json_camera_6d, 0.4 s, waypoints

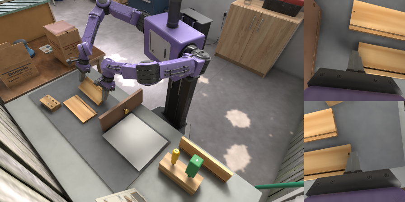R -464 -139 1186, -29 81 51, -73 -53 43, 0. L -286 -17 1085, -27 83 50, -74 -50 44, 0. Base. Camera 1624, 4 -67 -74
{"right": {"position": [-0.464, -0.139, 1.186], "rotation": [-0.617, 0.246, -0.747, -0.731, -0.530, 0.429], "gripper": 0.000}, "left": {"position": [-0.286, -0.017, 1.085], "rotation": [-0.613, 0.252, -0.749, -0.744, -0.503, 0.439], "gripper": 0.000}, "base": [0.000, 0.000, 0.000]}

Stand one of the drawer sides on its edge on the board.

{"right": {"position": [-0.455, -0.146, 1.177], "rotation": [-0.676, 0.509, -0.532, -0.735, -0.517, 0.439], "gripper": 0.000}, "left": {"position": [-0.286, -0.030, 1.080], "rotation": [-0.671, 0.516, -0.532, -0.739, -0.517, 0.431], "gripper": 0.004}, "base": [0.000, 0.000, 0.000]}
